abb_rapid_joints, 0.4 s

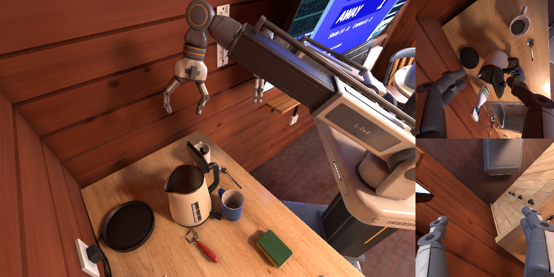R joints 11 112 10 0 -112 -101, 441 -247 216, 0 0 -100, 0 100 0, 126, tips 0 -75 146, 12 74 147, -12 74 147. L joints -8 118 247 -18 -106 23, 689 150 384, 23 27 -94, -89 -32 -31, 73, tips 0 48 146, 12 -42 147, -12 -42 147. Torso joints 698. Camera 531 638 739, 13 -71 -69, -99 -14 -4
T_ROB_R: MoveAbsJ [11.3,112.2,9.6,0.2,-112.3,-101.2], vmax, fine, tool0;
T_ROB_R: g_MoveTo 126.1;
T_ROB_R: Set_thumb [0.0,-74.9,145.6];
T_ROB_R: Set_index [11.5,73.6,146.7];
T_ROB_R: Set_middle [-11.5,73.6,146.7];
T_ROB_L: MoveAbsJ [-8.3,118.2,246.5,-18.0,-105.9,23.0], vmax, fine, tool0;
T_ROB_L: g_MoveTo 72.9;
T_ROB_L: Set_thumb [0.0,48.0,146.0];
T_ROB_L: Set_index [11.5,-42.0,146.9];
T_ROB_L: Set_middle [-11.5,-42.0,146.9];
Set_torso [698.4];

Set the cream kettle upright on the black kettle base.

T_ROB_R: MoveAbsJ [13.0,112.0,11.8,0.0,-112.1,-103.0], vmax, fine, tool0;
T_ROB_L: MoveAbsJ [-12.1,112.3,240.1,-26.3,-107.6,-7.7], vmax, fine, tool0;
T_ROB_L: g_MoveTo 60.6;
T_ROB_L: Set_thumb [0.0,41.6,146.1];
T_ROB_L: Set_index [11.5,-38.2,146.9];
T_ROB_L: Set_middle [-11.5,-38.2,146.9];
